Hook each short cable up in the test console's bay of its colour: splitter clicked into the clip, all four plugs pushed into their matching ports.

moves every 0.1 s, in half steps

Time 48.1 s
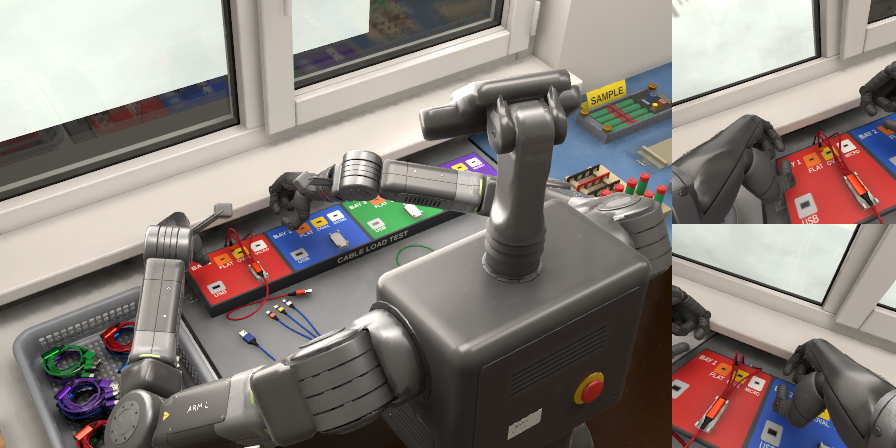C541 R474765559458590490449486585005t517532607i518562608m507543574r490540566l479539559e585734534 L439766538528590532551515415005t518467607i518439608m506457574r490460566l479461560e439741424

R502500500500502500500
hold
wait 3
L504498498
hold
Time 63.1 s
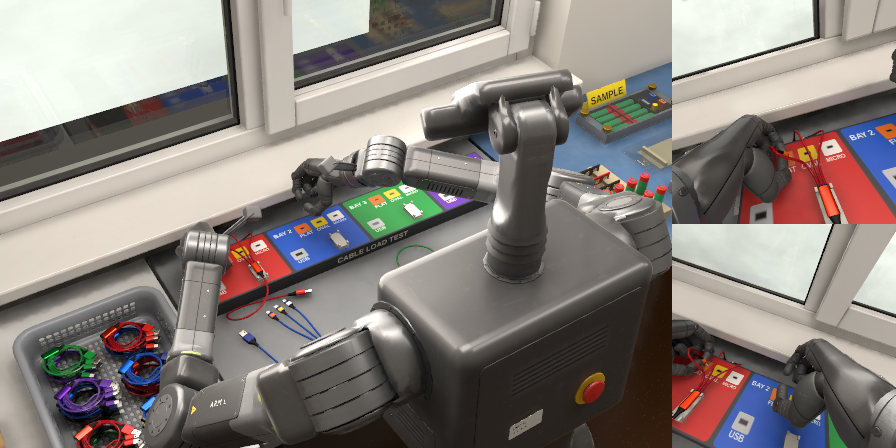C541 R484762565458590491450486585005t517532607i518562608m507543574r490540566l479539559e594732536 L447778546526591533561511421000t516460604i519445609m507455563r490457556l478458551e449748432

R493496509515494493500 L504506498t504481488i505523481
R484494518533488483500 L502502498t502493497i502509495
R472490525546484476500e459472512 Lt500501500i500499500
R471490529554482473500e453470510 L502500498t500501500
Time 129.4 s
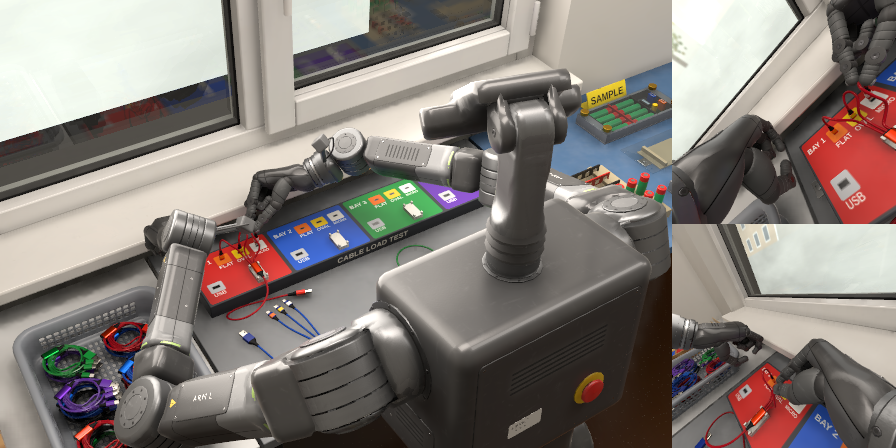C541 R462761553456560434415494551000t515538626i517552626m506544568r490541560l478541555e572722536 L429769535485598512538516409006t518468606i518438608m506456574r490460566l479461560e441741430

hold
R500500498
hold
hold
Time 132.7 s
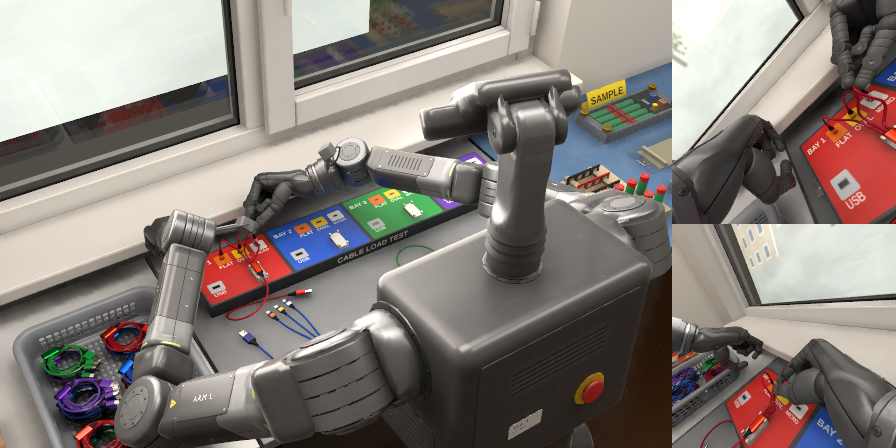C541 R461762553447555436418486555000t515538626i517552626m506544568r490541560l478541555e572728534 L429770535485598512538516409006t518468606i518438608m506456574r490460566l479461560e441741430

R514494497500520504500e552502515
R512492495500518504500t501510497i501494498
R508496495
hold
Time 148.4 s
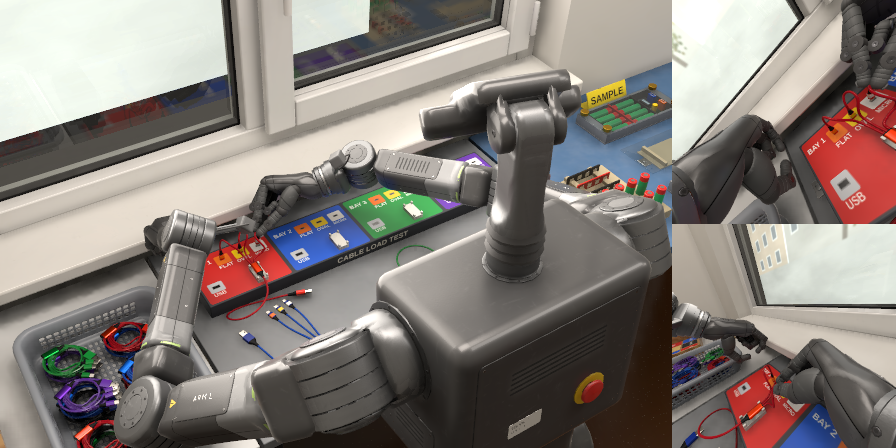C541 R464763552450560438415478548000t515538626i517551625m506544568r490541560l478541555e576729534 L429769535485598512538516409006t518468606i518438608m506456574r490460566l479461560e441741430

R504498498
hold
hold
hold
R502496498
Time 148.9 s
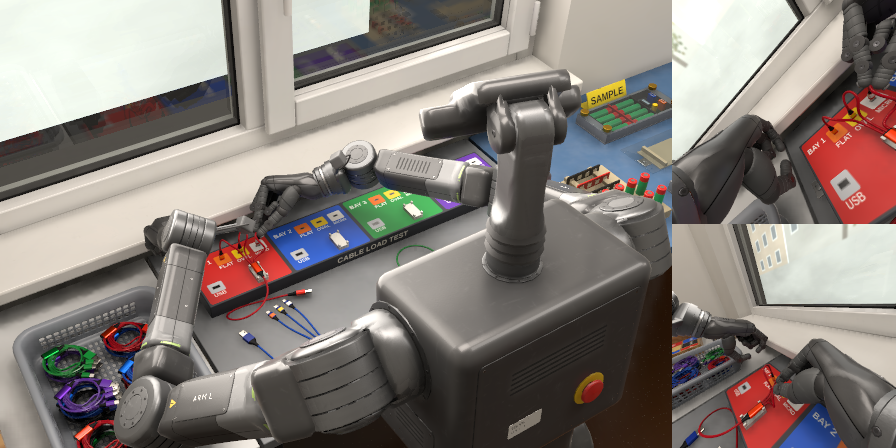C541 R464763552450560438415478548000t515538626i517551625m506544568r490541560l478541555e577729534 L429769535485598512538516409006t518468606i518438608m506456574r490460566l479461560e441741430

hold
hold
R502496500
hold
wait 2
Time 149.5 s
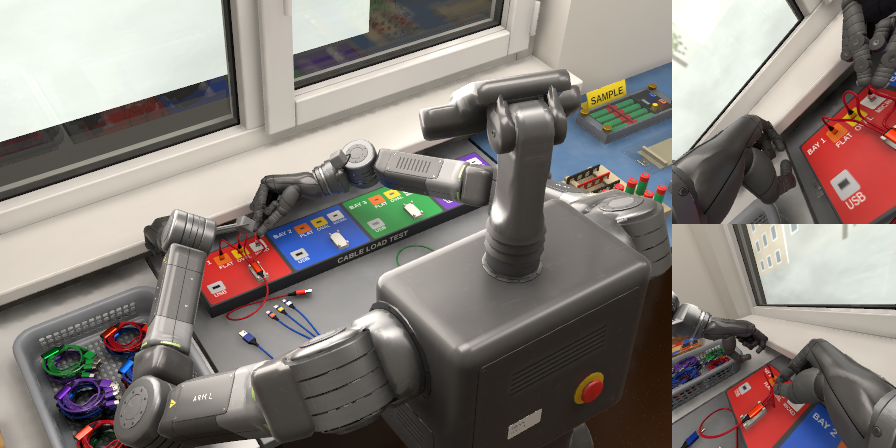C541 R464763552450560438415478548000t515538626i517551625m506544568r490541560l478541555e577729535 L429769535485598512538516409006t518468606i518438608m506456574r490460566l479461560e441741430

R502498498498500500500
R502498498496500498500
hold
R502496500498500498500
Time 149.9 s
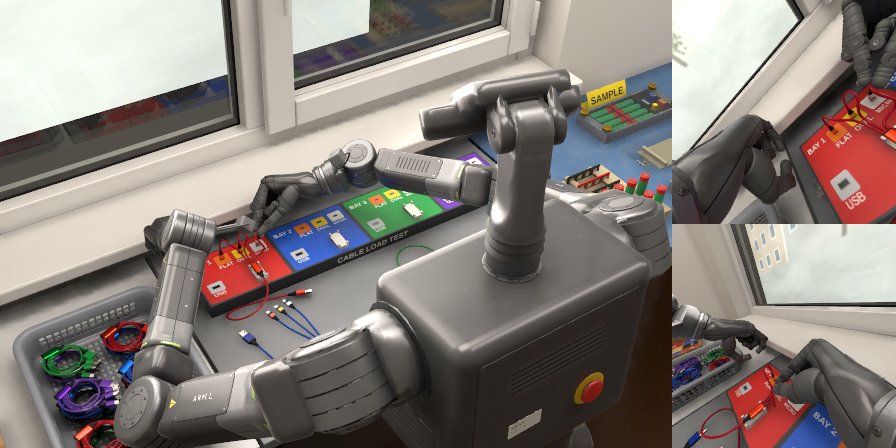C541 R464763552450559437415479548000t515538626i517551625m506544568r490541560l478541555e576729535 L429769535485598512538516409006t518468606i518438608m506456574r490460566l479461560e441741430

R502498500498500498500
hold
R502498498
hold
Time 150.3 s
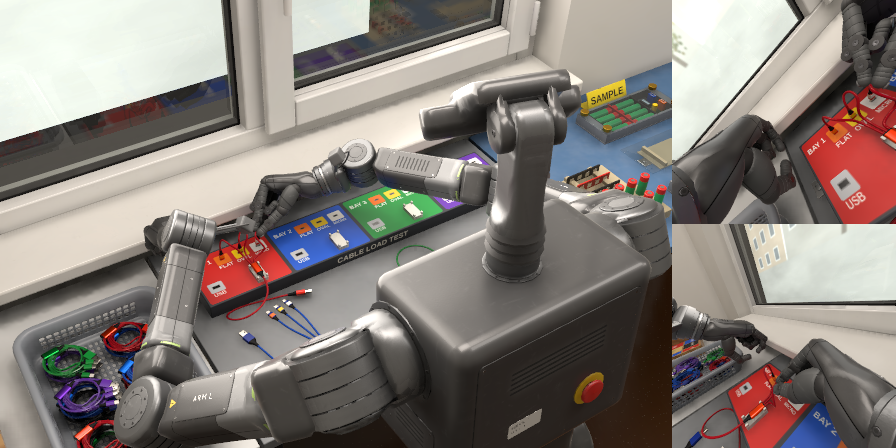C541 R464763552450559436415481548000t515538626i517551625m506544568r490541560l478541555e576729535 L429769535485598512538516409006t518468606i518438608m506456574r490460566l479461560e441741430

hold
hold
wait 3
R502496498
hold
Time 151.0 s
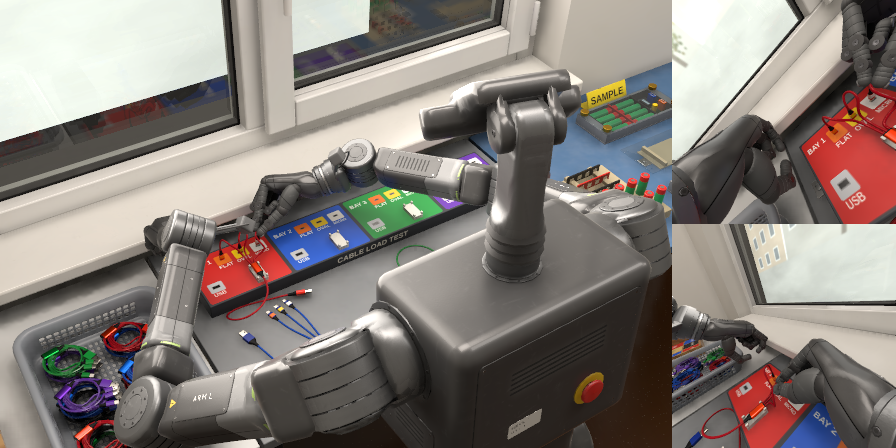C541 R464763552450559436415481548000t515538626i517551625m506544568r490541560l478541555e576729535 L429769535485598512538516409006t518468606i518438608m506456574r490460566l479461560e441741430

hold
hold
hold
hold
R502496500
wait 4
R500498500
R500496500
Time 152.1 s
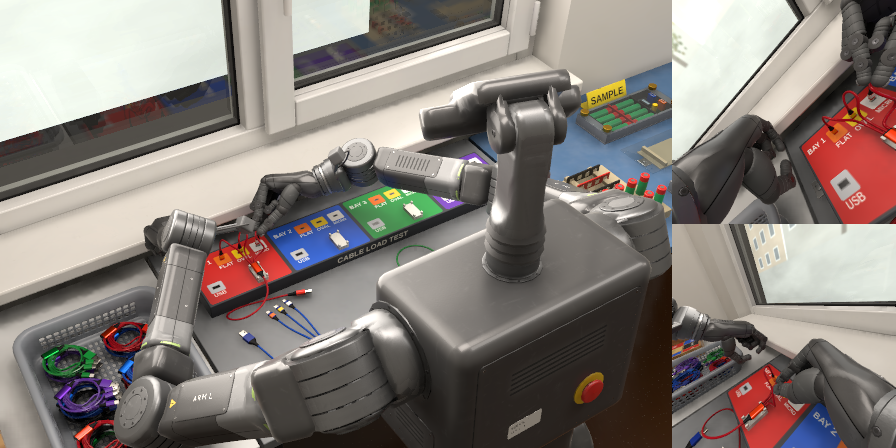C541 R464763552450559436415480548000t515538626i517551625m506544568r490541560l478541555e576729535 L429769535485598512538516409006t518468606i518438608m506456574r490460566l479461560e441741430

R500496500
R500496502
hold
hold
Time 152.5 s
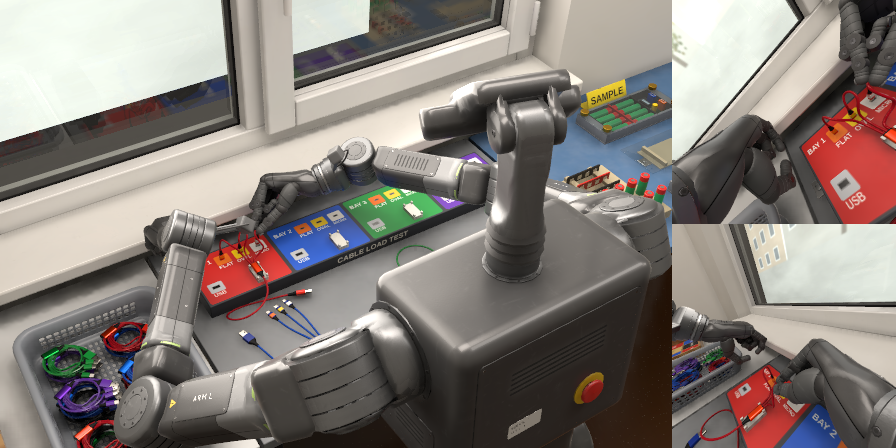C541 R464763552450559436415481548000t515537626i517551625m506544568r490541560l478541555e575728535 L429769535485598512538516409006t518468606i518438608m506456574r490460566l479461560e441741430

hold
R502496498
hold
hold
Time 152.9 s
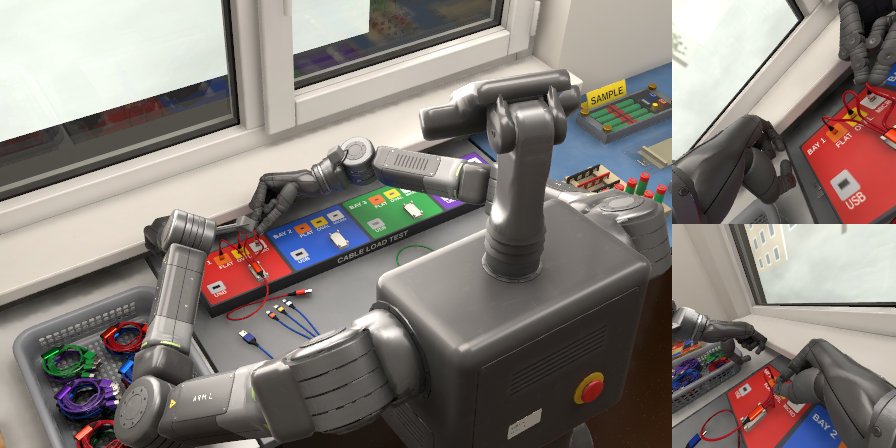C541 R464762552450559436415480548000t515537626i517551625m506544568r490541560l478541555e576728535 L429769535485598512538516409006t518468606i518438608m506456574r490460566l479461560e441741430

hold
hold
R504496498
hold
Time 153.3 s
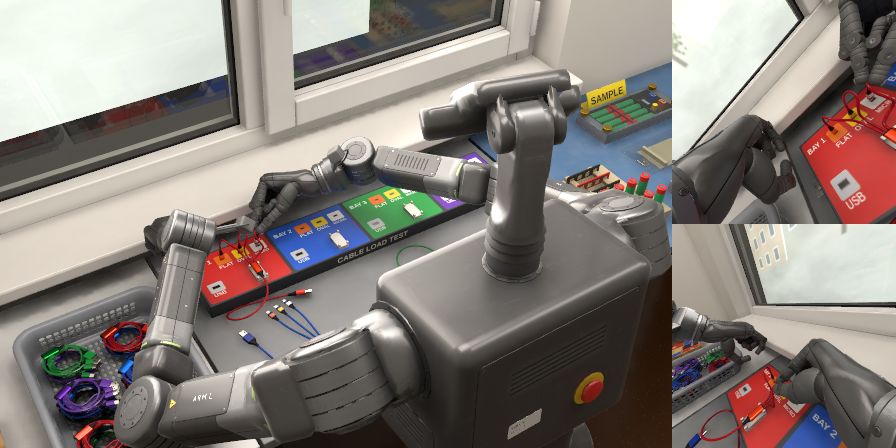C541 R464762552450559436415480548000t515537626i517551625m506544568r490541560l478541555e576728535 L429769535485598512538516409006t518468606i518438608m506456574r490460566l479461560e441741430

R502498498
hold
hold
hold
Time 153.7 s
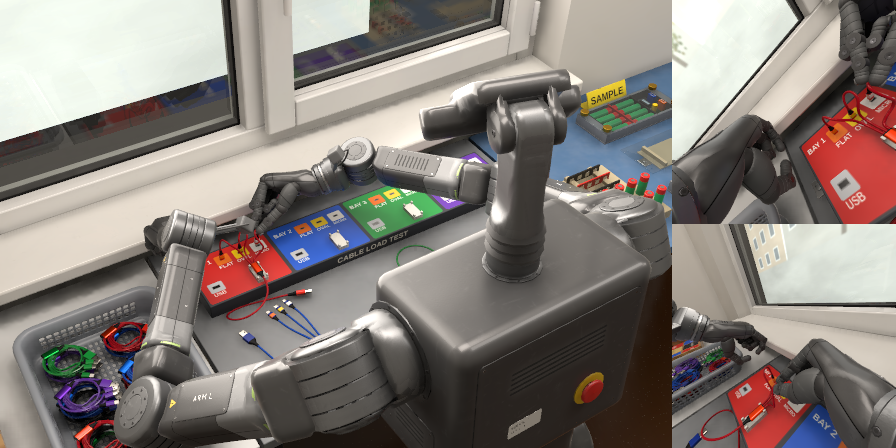C541 R464762552450559436415480548000t515537626i517551625m506544568r490541560l478541555e576728535 L429769535485598512538516409006t518468606i518438608m506456574r490460566l479461560e441741430

hold
R504496498
hold
R504498498
hold
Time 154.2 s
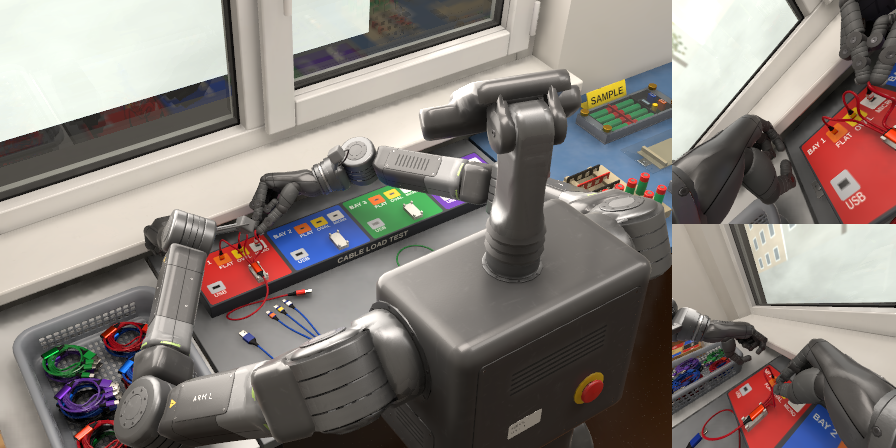C541 R464762552450559436415480548000t515537626i517551625m506544568r490541560l478541555e576728535 L429769535485598512538516409006t518468606i518438608m506456574r490460566l479461560e441741430

Re498494502
R502500498
hold
hold
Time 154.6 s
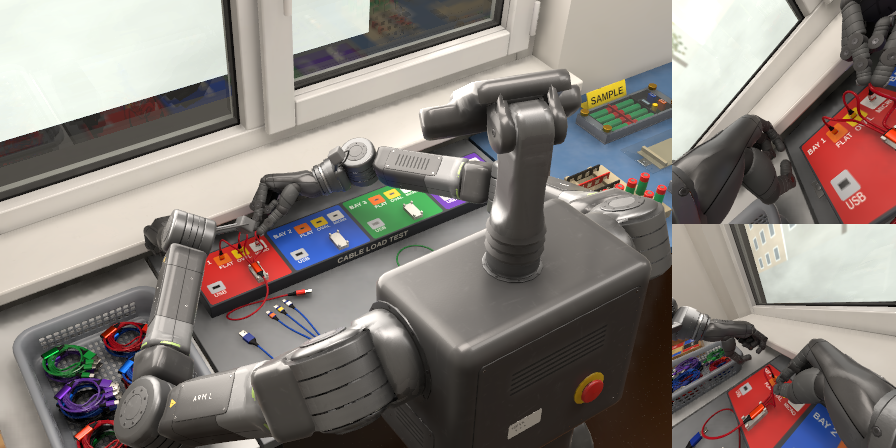C541 R464763552450559436415480548000t515537626i517551625m506544568r490541560l478541555e576728535 L429769535485598512538516409006t518468606i518438608m506456574r490460566l479461560e441741430

hold
hold
R502496500
hold
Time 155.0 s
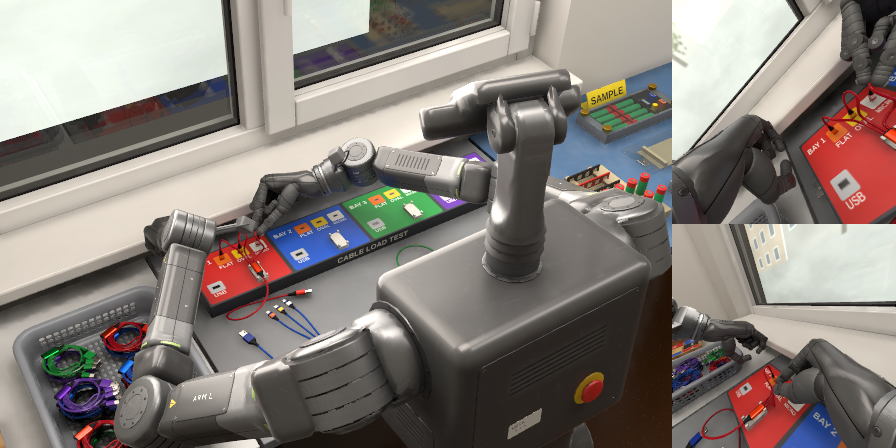C541 R464763552450559436415481548000t515537626i517551625m506544568r490541560l478541555e576728535 L429769535485598512538516409006t518468606i518438608m506456574r490460566l479461560e441741430

hold
R500496500
hold
R502496500
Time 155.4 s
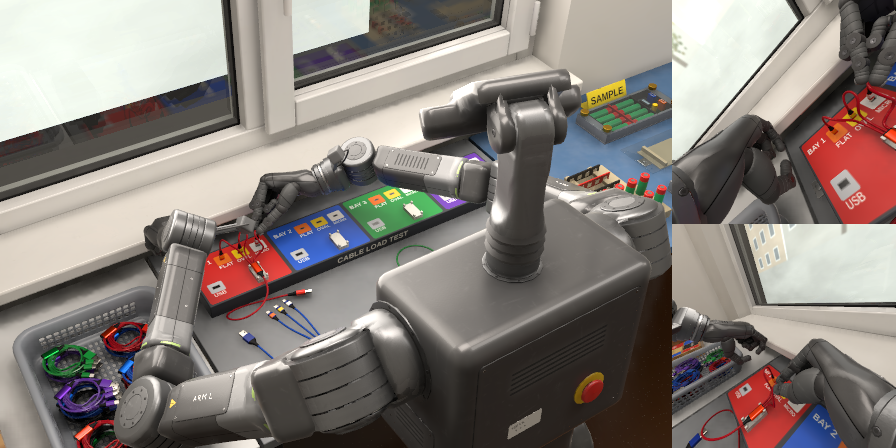C541 R464762552450559436415480548000t515537626i517551625m506544568r490541560l478541555e576728535 L429769535485598512538516409006t518468606i518438608m506456574r490460566l479461560e441741430

R504498500
R502500500
R502500498
hold
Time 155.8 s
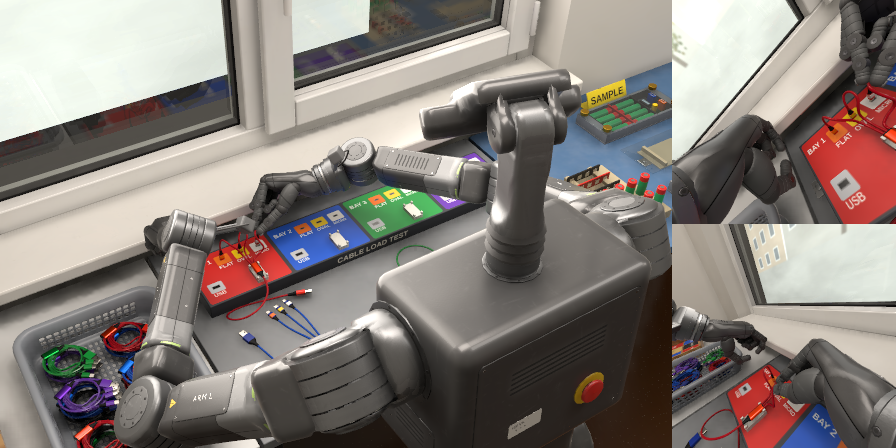C541 R464763552450559436415480548000t515537626i517551625m506544568r490541560l478541555e576728535 L429769535485598512538516409006t518468606i518438608m506456574r490460566l479461560e441741430

hold
hold
R502498500
hold
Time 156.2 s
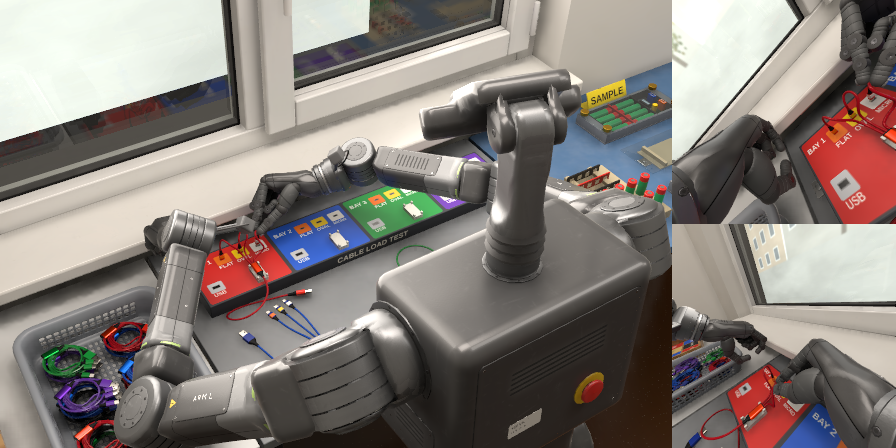C541 R464763552450559436415481548000t515538626i517551625m506544568r490541560l478541555e576728535 L429769535485598512538516409006t518468606i518438608m506456574r490460566l479461560e441741430

R502498500
R504500500
hold
hold
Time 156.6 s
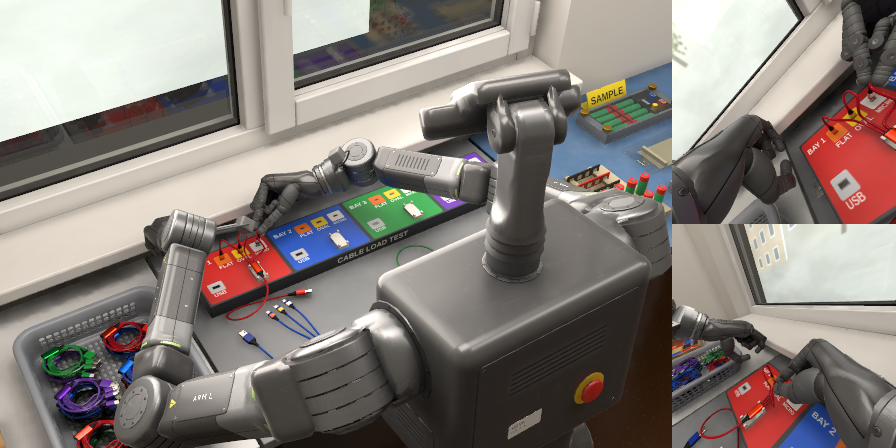C541 R465763552450559436415480548000t515538626i517551625m506544568r490541560l478541555e576728535 L429769535485598512538516409006t518468606i518438608m506456574r490460566l479461560e441741430

hold
hold
R502496498
R502494498
hold
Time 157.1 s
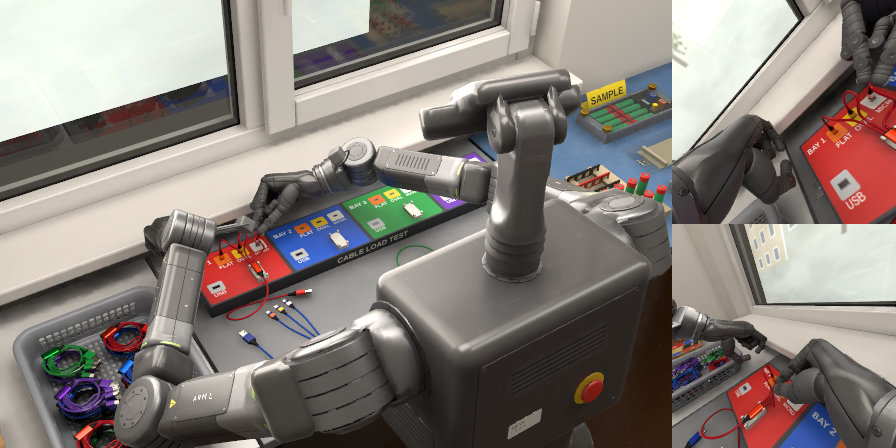C541 R465763552450559436415480548000t515537626i517551625m506544568r490541560l478541555e576728535 L429769535485598512538516409006t518468606i518438608m506456574r490460566l479461560e441741430

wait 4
R502496500
hold
hold
R502496498
hold
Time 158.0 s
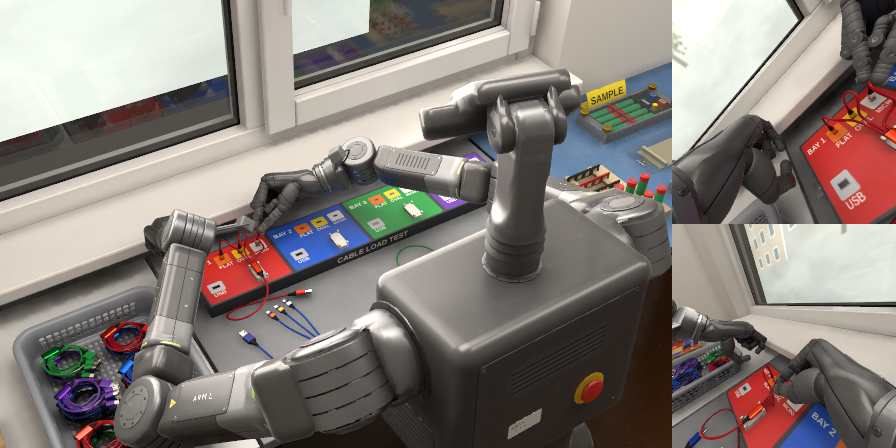C541 R465762552450559436415480548000t515537626i517551625m506544568r490541560l478541555e576728535 L429769535485598512538516409006t518468606i518438608m506456574r490460566l479461560e441741430

hold
hold
hold
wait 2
R504498498
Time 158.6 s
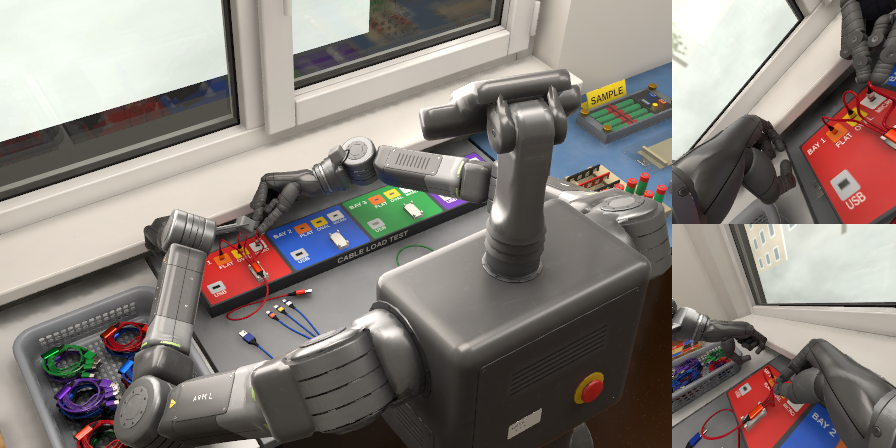C541 R465762552450559436415480548000t515537626i517551625m506544568r490541560l478541555e576728535 L429769535485598512538516409006t518468606i518438608m506456574r490460566l479461560e441741430

hold
R504498500
hold
hold
R502498498
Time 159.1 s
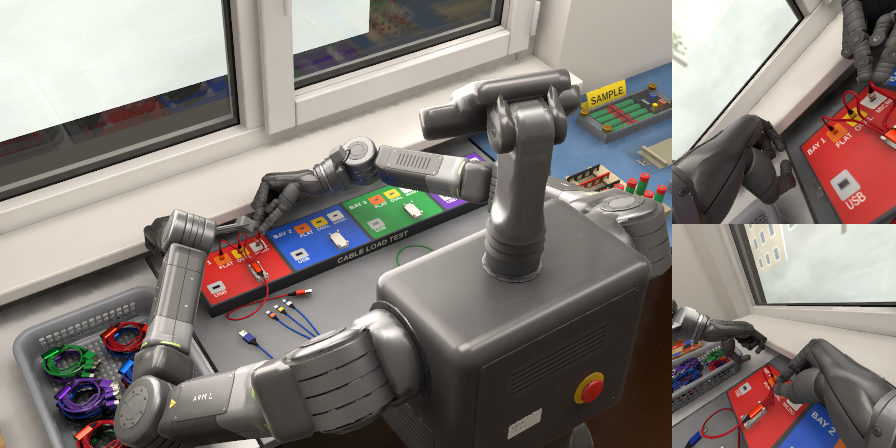C541 R465762552450559436415480548000t515537626i517551625m506544568r490541560l478541555e577728535 L429769535485598512538516409006t518468606i518438608m506456574r490460566l479461560e441741430

hold
hold
hold
hold
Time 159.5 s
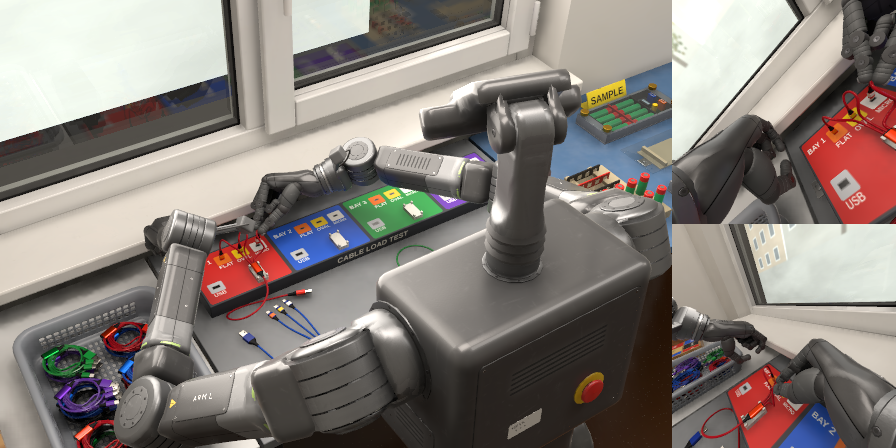C541 R465762552450559436415480548000t515537626i517551625m506544568r490541560l478541555e577728535 L429769535485598512538516409006t518468606i518438608m506456574r490460566l479461560e441741430

hold
R502500500
hold
hold
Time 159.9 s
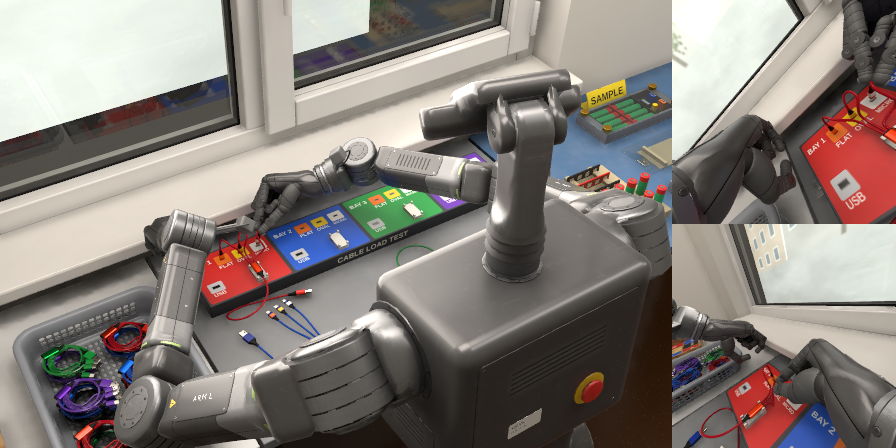C541 R465763552450559436415480548000t515538626i517551625m506544568r490541560l478541555e576728535 L429769535485598512538516409006t518468606i518438608m506456574r490460566l479461560e441741430

R502498498
hold
hold
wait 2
R502496500
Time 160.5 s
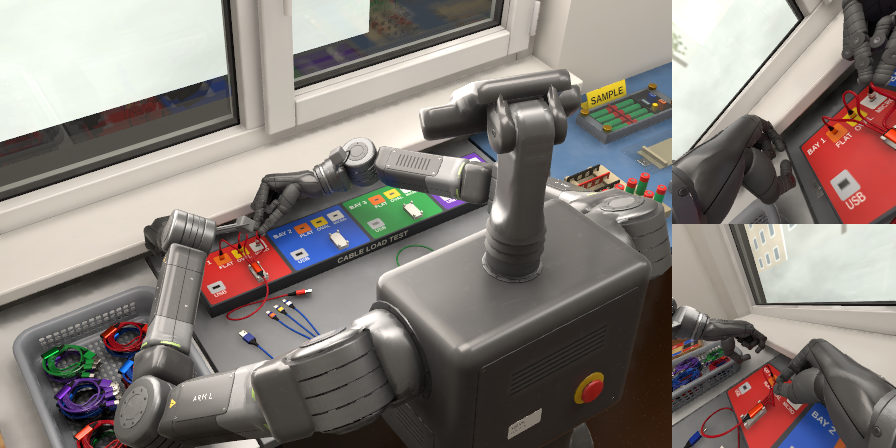C541 R465763552450559436415480548000t515538626i517551625m506544568r490541560l478541555e576728535 L429769535485598512538516409006t518468606i518438608m506456574r490460566l479461560e441741430

R502494500
hold
R502494498
hold
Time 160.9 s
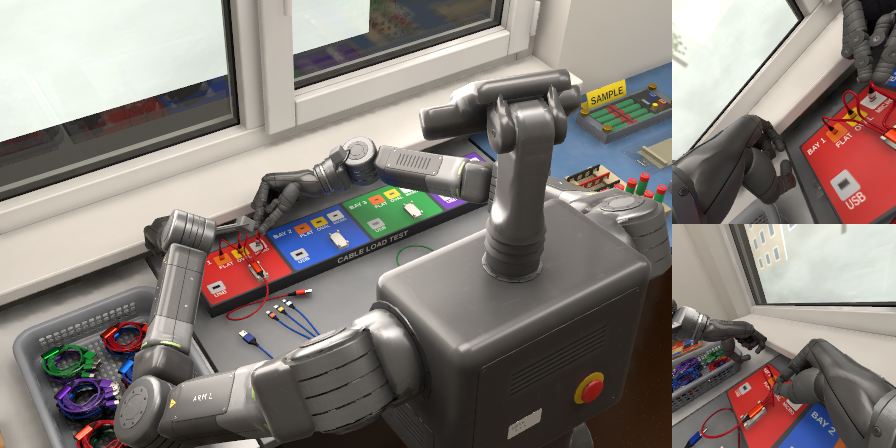C541 R465762552450559436415481548000t515537626i517551625m506544568r490541560l478541555e577728535 L429769535485598512538516409006t518468606i518438608m506456574r490460566l479461560e441741430

R502496498
hold
R502498498
hold
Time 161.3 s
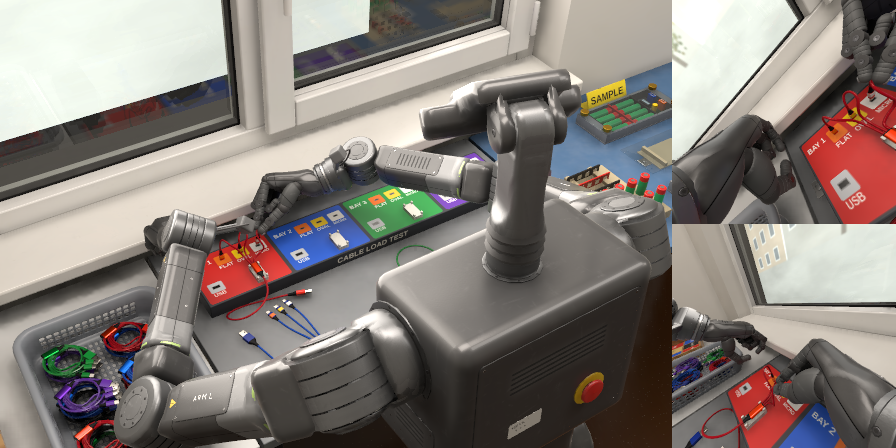C541 R465762552450559436415481548000t515537626i517551625m506544568r490541560l478541555e577728535 L429769535485598512538516409006t518468606i518438608m506456574r490460566l479461560e441741430

R502498498
R502498498
hold
hold
hold
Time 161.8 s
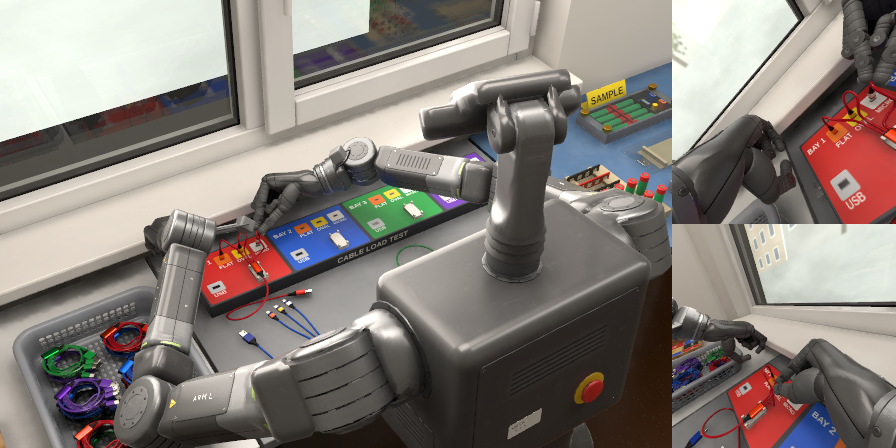C541 R465762552450559436415480548000t515537626i517551625m506544568r490541560l478541555e577728535 L429769535485598512538516409006t518468606i518438608m506456574r490460566l479461560e441741430

hold
R502498498
hold
hold
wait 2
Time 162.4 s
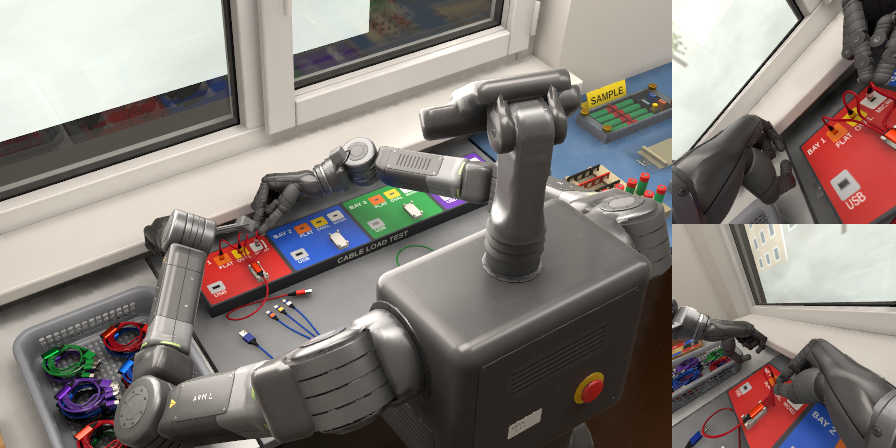C541 R465762552450559436415480548000t515537626i517551625m506544568r490541560l478541555e577728535 L429769535485598512538516409006t518468606i518438608m506456574r490460566l479461560e441741430

hold
hold
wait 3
R502498498
hold
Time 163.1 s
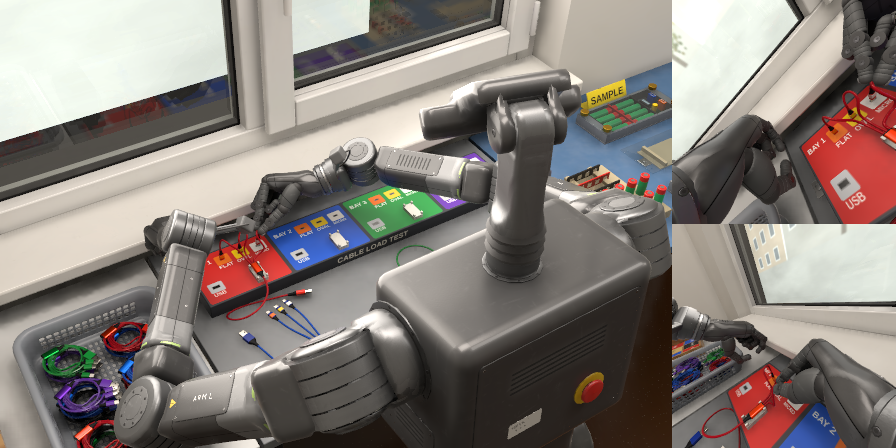C541 R465763552450559436415480548000t515537626i517551625m506544568r490541560l478541555e577728535 L429769535485598512538516409006t518468606i518438608m506456574r490460566l479461560e441741430

R502500500
R502500500
hold
hold
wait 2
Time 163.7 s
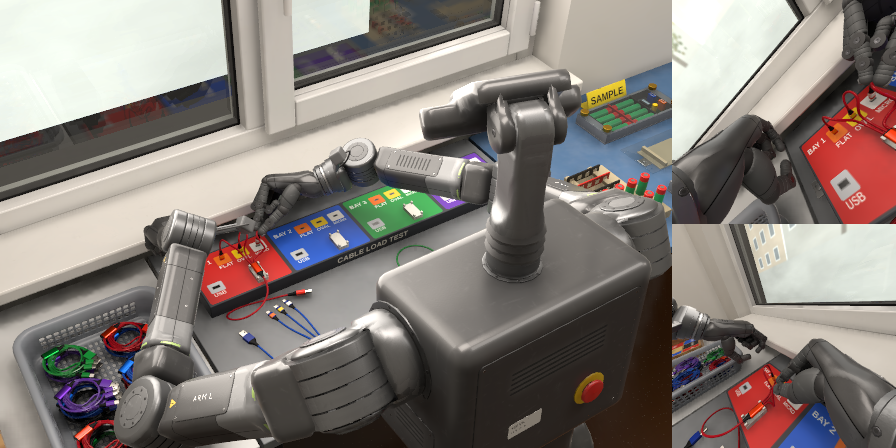C541 R465763552450559436415480548000t515537626i517551625m506544568r490541560l478541555e577728535 L429769535485598512538516409006t518468606i518438608m506456574r490460566l479461560e441741430

R500498500
hold
R498498500
hold
